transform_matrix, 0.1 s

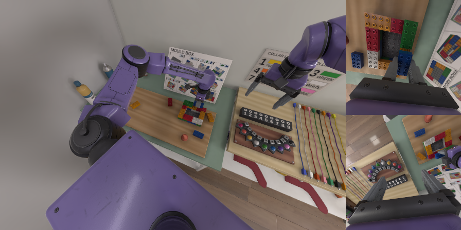R 538 -56 355, 0 0 -100, 0 100 0, 94. L 557 184 103, 0 0 -100, 96 27 0, 31. Base. Head 38 59. Camera 104 41 703, 40 31 -86, 61 -79 0
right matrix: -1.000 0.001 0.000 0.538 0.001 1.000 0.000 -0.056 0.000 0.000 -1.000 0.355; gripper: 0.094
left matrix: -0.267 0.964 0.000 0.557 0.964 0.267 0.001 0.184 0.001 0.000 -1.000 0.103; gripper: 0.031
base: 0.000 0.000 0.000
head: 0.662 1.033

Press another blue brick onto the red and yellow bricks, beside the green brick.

right matrix: -1.000 0.001 0.001 0.538 0.001 1.000 0.000 -0.056 -0.001 0.000 -1.000 0.355
left matrix: -0.267 0.964 0.000 0.556 0.964 0.267 0.001 0.185 0.001 0.000 -1.000 0.093; gripper: 0.021
